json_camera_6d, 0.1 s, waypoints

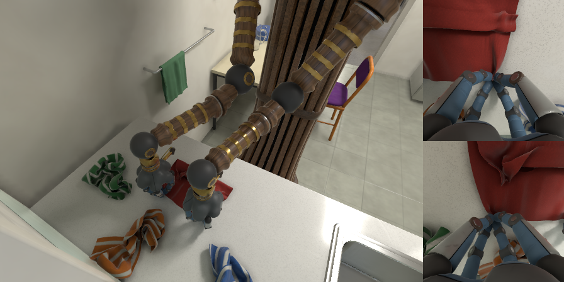R -202 202 849, 0 67 74, 26 72 -64, 0, tips 0 -10 182, 14 0 181, 0 8 183, -13 -1 183. L -26 278 786, 0 67 74, 96 -19 18, 8, tips 0 12 179, 16 0 179, 0 -16 179, -12 0 179. Camera 1701, 0 -67 -75
{"right": {"position": [-0.202, 0.202, 0.849], "rotation": [0.966, -0.191, 0.175, 0.259, 0.719, -0.645], "gripper": 0.000, "thumb": [0.000, -0.010, 0.182], "index": [0.014, 0.000, 0.181], "middle": [0.000, 0.008, 0.183], "ring": [-0.013, -0.001, 0.183]}, "left": {"position": [-0.026, 0.278, 0.786], "rotation": [-0.262, -0.718, 0.645, 0.965, -0.194, 0.177], "gripper": 0.008, "thumb": [0.000, 0.012, 0.179], "index": [0.016, 0.000, 0.179], "middle": [0.000, -0.016, 0.179], "ring": [-0.012, 0.000, 0.179]}}

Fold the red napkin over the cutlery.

{"right": {"position": [-0.200, 0.204, 0.852], "rotation": [0.964, -0.200, 0.172, 0.264, 0.724, -0.637], "gripper": 0.000, "thumb": [0.000, -0.001, 0.180], "index": [0.003, 0.000, 0.181], "middle": [0.000, 0.001, 0.180], "ring": [-0.001, 0.000, 0.180]}, "left": {"position": [-0.026, 0.279, 0.789], "rotation": [-0.262, -0.722, 0.640, 0.965, -0.199, 0.169], "gripper": 0.000, "thumb": [0.000, 0.006, 0.179], "index": [0.014, 0.000, 0.179], "middle": [0.000, -0.011, 0.179], "ring": [-0.005, 0.000, 0.179]}}
